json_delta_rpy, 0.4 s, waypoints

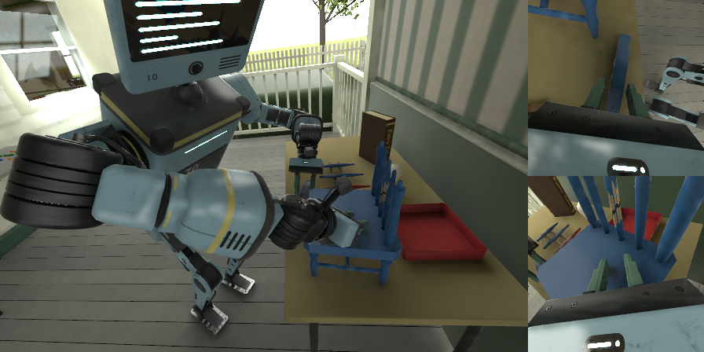R 631 -5 142, 33 80 -50, 93 -38 1, 28. L 416 165 42, 15 -57 -81, -97 -25 0, 38. Base. Camera 723 -433 519, -53 68 -50, 82 55 -12

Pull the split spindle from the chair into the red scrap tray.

{"right": {"position": {"x": -1.0, "y": 1.2, "z": -4.9}, "rotation": {"roll": -0.5, "pitch": 0.2, "yaw": 0.1}}, "left": {"position": {"x": 28.2, "y": -12.3, "z": 76.0}, "rotation": {"roll": 8.7, "pitch": -7.1, "yaw": -6.9}}}
